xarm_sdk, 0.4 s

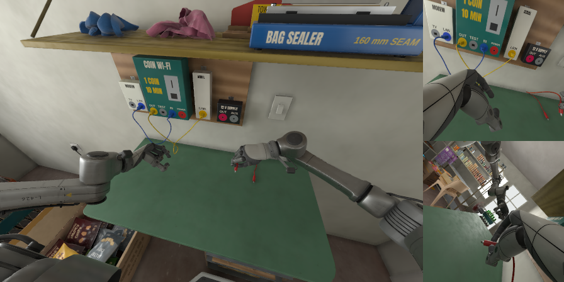R 543 10 176, 7 54 -84, -39 79 48, 1, tips 18 38 122, 19 61 124, 7 49 67, -11 47 60. L 476 272 211, 24 -70 -67, -95 -33 0, 14, tips 16 -29 122, 18 -72 123, 7 -47 80, -11 -43 71. Base. Head 13 42. Camera 136 20 671, 72 17 -67, 23 -97 0
right.set_servo_cartesian([542.7, 9.7, 175.8, 150.4, 15.4, -162.4])
right.set_gripper_position(4)
right.move_thumb(17.6, 38.2, 122.1)
right.move_index(18.9, 61.1, 123.6)
right.move_middle(7.1, 48.9, 67.3)
right.move_ring(-10.9, 46.6, 59.6)
left.set_servo_cartesian([476.3, 272.2, 211.1, 179.7, -48.1, -70.7])
left.set_gripper_position(119)
left.move_thumb(16.2, -29.1, 121.8)
left.move_index(18.0, -72.4, 123.1)
left.move_middle(7.1, -47.1, 79.8)
left.move_ring(-10.6, -43.5, 71.0)
base.move(0.0, 0.0, 0.0)
head.move(13.0, 42.0)

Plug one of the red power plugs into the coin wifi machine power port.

right.set_servo_cartesian([535.8, 38.3, 215.5, 154.9, 36.0, -147.8])
right.set_gripper_position(3)
right.move_thumb(19.7, 57.4, 113.9)
right.move_index(23.0, 41.9, 112.5)
right.move_middle(7.1, 48.1, 67.4)
right.move_ring(-10.9, 46.4, 59.8)
left.set_servo_cartesian([476.2, 272.0, 211.2, 179.7, -48.1, -70.7])
left.set_gripper_position(122)
left.move_thumb(16.5, -29.1, 121.8)
left.move_index(17.6, -73.2, 123.1)
left.move_middle(7.1, -47.2, 79.9)
left.move_ring(-10.6, -43.5, 71.1)
head.move(12.9, 42.0)
